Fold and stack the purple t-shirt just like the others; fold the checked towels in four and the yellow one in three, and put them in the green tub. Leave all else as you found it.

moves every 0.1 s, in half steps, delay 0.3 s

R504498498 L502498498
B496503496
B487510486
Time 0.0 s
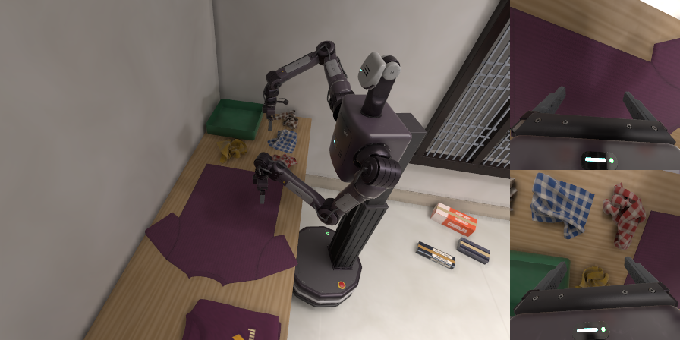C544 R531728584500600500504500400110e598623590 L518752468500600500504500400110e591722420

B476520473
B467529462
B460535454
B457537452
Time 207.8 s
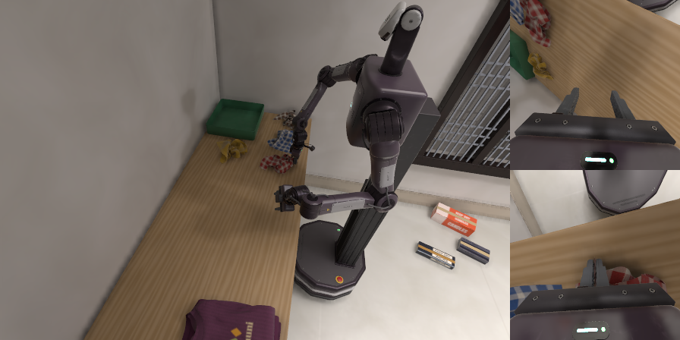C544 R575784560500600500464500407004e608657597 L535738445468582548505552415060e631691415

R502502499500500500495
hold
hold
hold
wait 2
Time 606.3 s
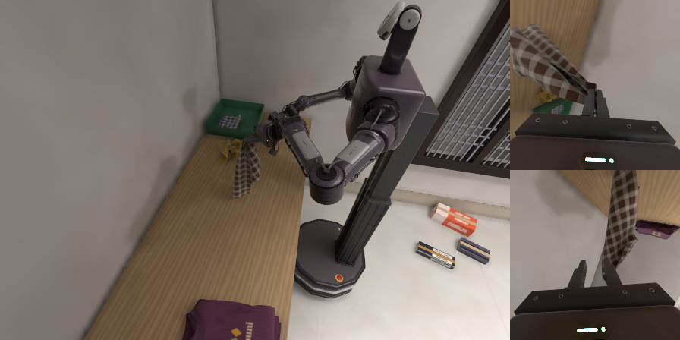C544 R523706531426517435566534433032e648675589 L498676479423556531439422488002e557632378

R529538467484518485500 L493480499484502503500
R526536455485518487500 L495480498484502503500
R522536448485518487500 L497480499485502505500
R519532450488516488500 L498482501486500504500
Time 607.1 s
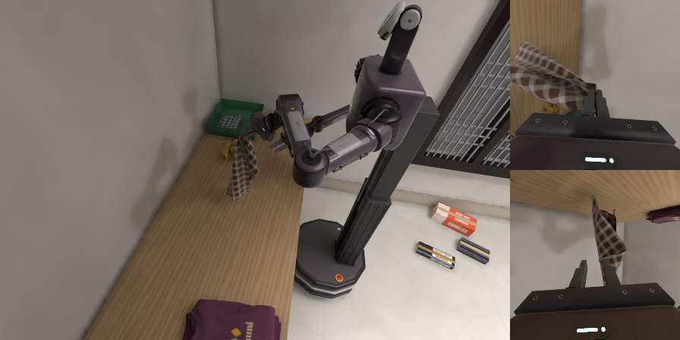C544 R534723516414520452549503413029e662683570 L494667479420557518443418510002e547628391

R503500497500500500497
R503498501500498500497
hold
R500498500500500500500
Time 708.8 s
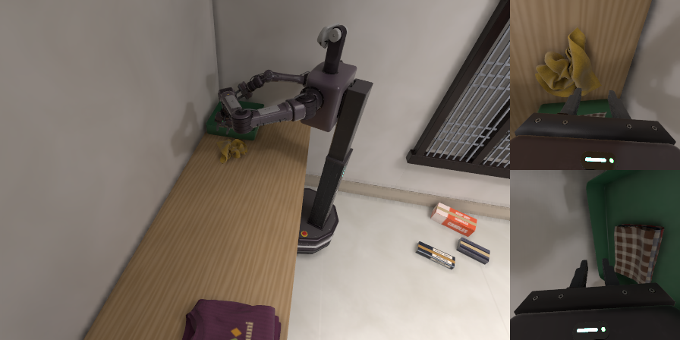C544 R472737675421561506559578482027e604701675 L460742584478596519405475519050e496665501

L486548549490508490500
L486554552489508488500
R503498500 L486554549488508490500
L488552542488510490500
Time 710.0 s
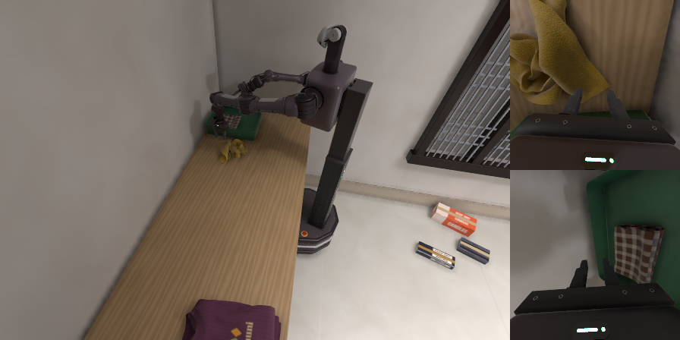C544 R472737675421561506559578482027e604701675 L453773604500600500407500536047e502677554

L507522496
L509518495
L507510493
L507504493
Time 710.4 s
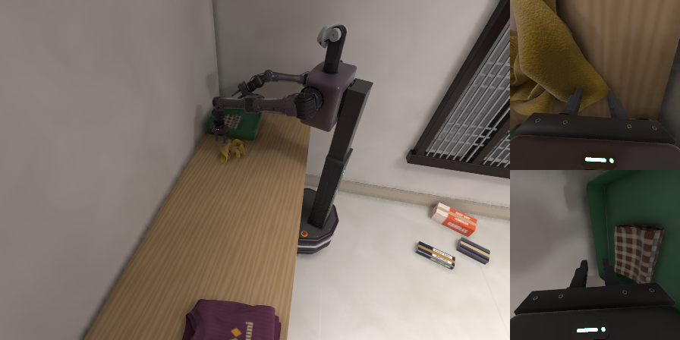C544 R472737675421561506559578482027e604701675 L453781605501600500407500536047e509682563

L507502493
hold
hold
hold
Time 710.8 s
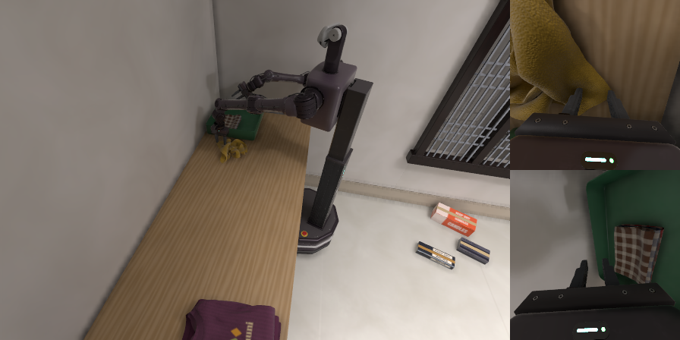C544 R472737675421561506559578482027e604701675 L454782605500600500407500536047e511683565

L507502493
hold
hold
L507502493500500500492
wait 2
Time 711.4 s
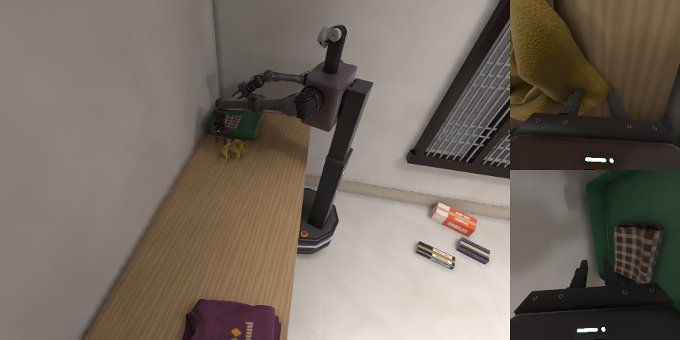C544 R472737675421561506559578482027e604701675 L454782605501600500407500536047e511683565

hold
L506502492
L506502492500500503497
hold
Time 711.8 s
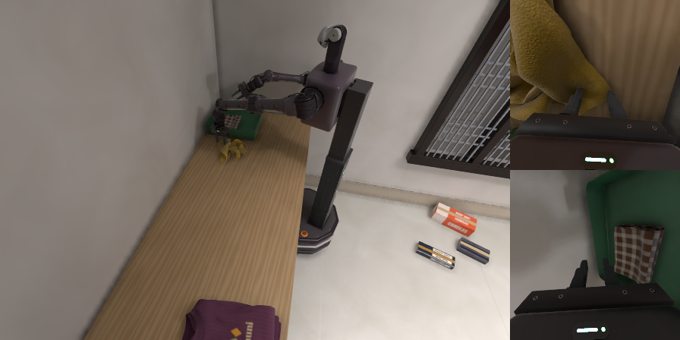C544 R472737675421561506559578482027e604701675 L454783605501600500407501536039e511684565

hold
L504504493500500500495
hold
L507502493501500501497
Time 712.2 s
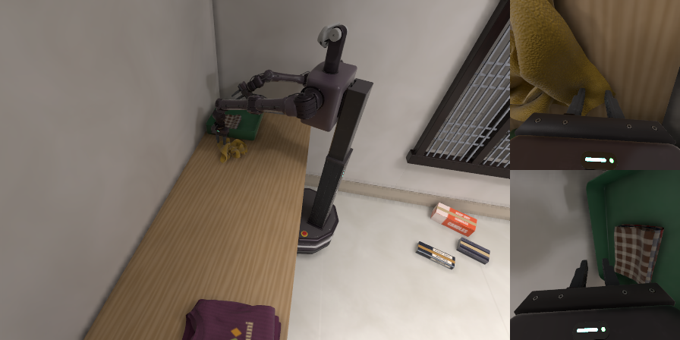C544 R472737675421561506559578482027e604701675 L454783605500600500407500536037e511684565

hold
L504502493501498501494
L507502493
hold
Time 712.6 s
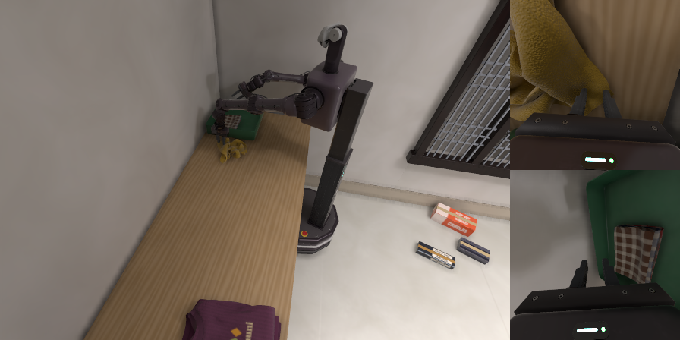C544 R472737675421561506559578482027e604701675 L454783605501600500407500536029e511684564

hold
L507502493500500500492
hold
hold
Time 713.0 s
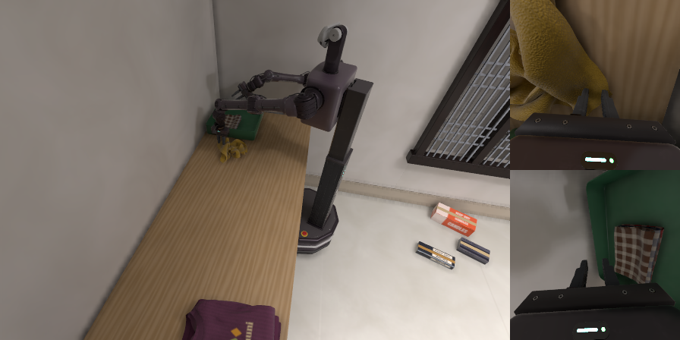C544 R472737675421561506559578482027e604701675 L454783604500600500406500535023e511684564

hold
L506502494501500501493
hold
hold
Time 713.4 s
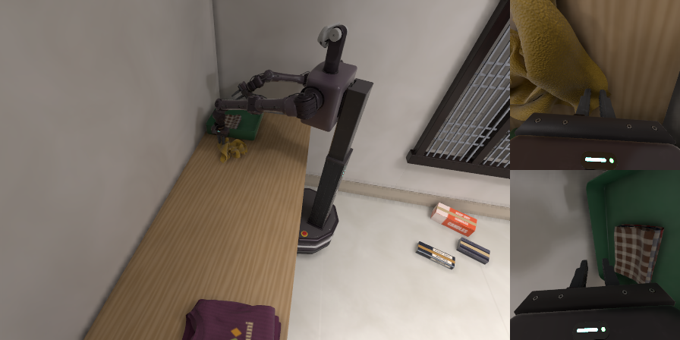C544 R472737675421561506559578482027e604701675 L454783604501600500406501535016e511684564

hold
L507502493499500501495
hold
L507502493
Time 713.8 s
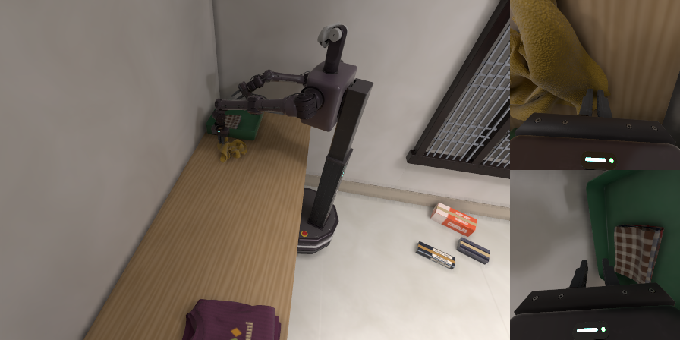C544 R472737675421561506559578482027e604701675 L454783605501600500406500535008e511684564

hold
hold
hold
hold
L507502493
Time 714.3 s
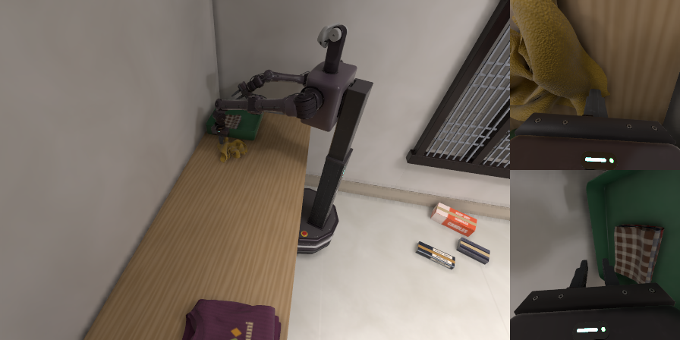C544 R472737675421561506559578482027e604701675 L454783604500600500406500535000e511684564

hold
hold
hold
hold
hold
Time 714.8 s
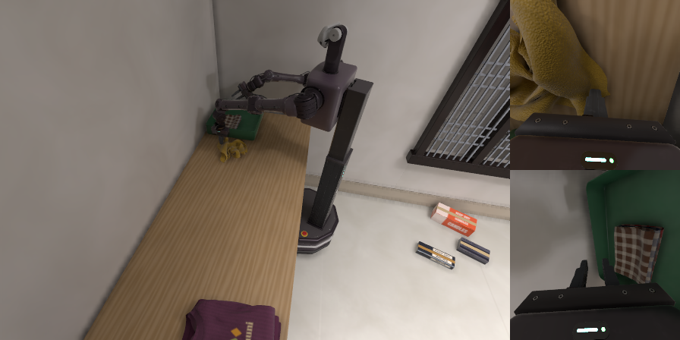C544 R472737675421561506559578482027e604701675 L454783605500600500406500535000e511684565

hold
hold
L507500493
hold
hold
L507502493
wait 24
L509500492
hold
L507502493
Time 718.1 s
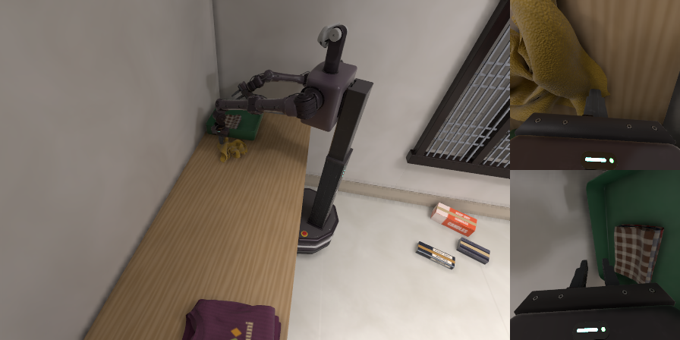C544 R472737675421561506559578482027e604701675 L454783605500600500406500535000e511684565

hold
hold
hold
hold
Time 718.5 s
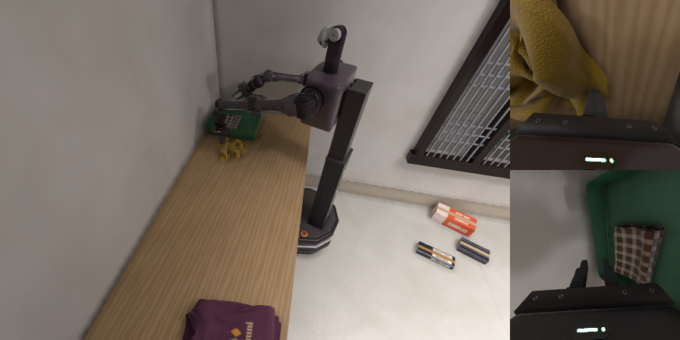C544 R472737675421561506559578482027e604701675 L454783605500600500406500535000e511684565

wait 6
L509498492e490498490
L509494492500500500507e482490481
L509488492e479486478
L509478492500500500510e479482478
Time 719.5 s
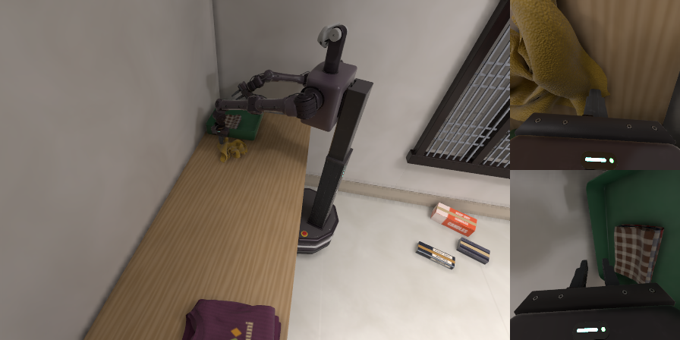C544 R472737675421561506559578482027e604701675 L454783604500600500406500535000e510683564

L509472492e482482476
L510470493501500499514e484484480
L510470496501496499500e490488484
L513470499500492500516
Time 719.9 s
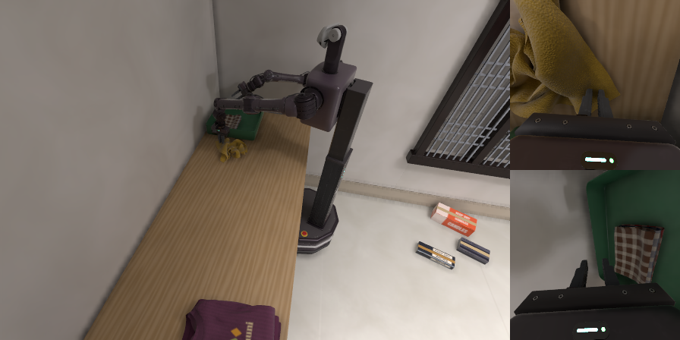C544 R472737675421561506559578482027e604701675 L455780604500600499406500535010e504679557

L516472502500490500500
L520476506500490500514
L521484508500492500500
L520490509500494500500
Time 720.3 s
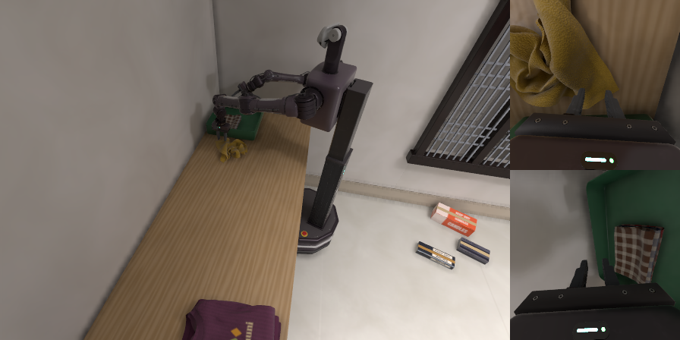C544 R472737675421561506559578482027e604701675 L456773605500600500405500531039e501675552

L521498510500496500500
L524504513500498500504
L520510509
L514514503
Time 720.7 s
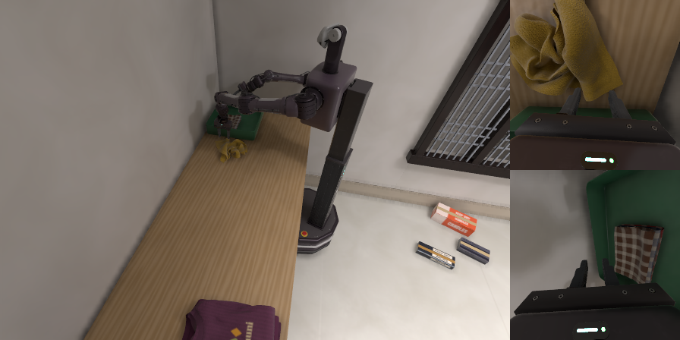C544 R472737675421561506559578482027e604701675 L460771608500600500403500526052e500675551

L510520499
L506524497
L503524497
L504522496
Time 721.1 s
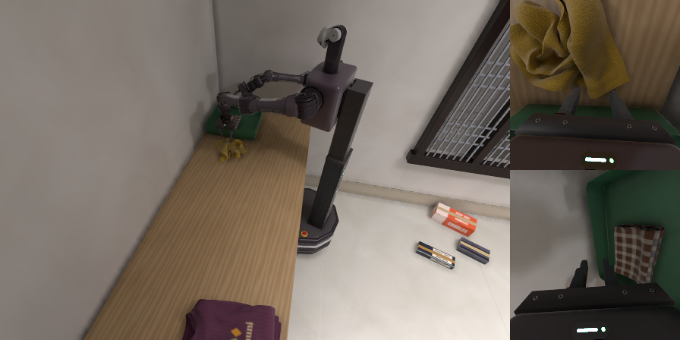C544 R472737675421561506559578482027e604701675 L463775609500600500403500526056e501677553

L504516496
L502508496
hold
L504500496
